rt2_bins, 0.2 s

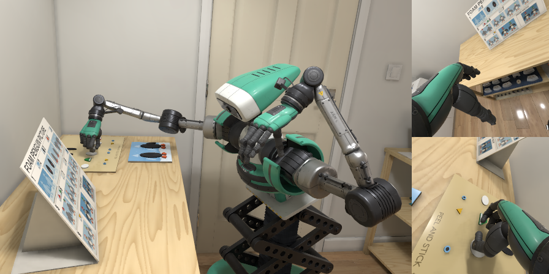R 666 -442 33, 0 0 -100, 46 89 0, 11, tips 17 28 106, 17 66 108, 7 43 74, -10 40 66, -21 39 59. L 337 332 272, 1 0 -100, -100 1 -1, 96, tips 15 12 123, 21 -106 124, 4 -106 125, -13 -107 122, -28 -104 102. Base. Camera 815 1020 561, -40 -87 -29, -91 40 7

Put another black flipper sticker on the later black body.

0 128 128 128 128 128 128 225 128 128 128 128 128 128 128 128 128 128 128 128 128 128 128 128 128 128 128 128 128 0 128 128 128 128 128 128 128 128 128 128 128 128 128 128 128 145 96 148
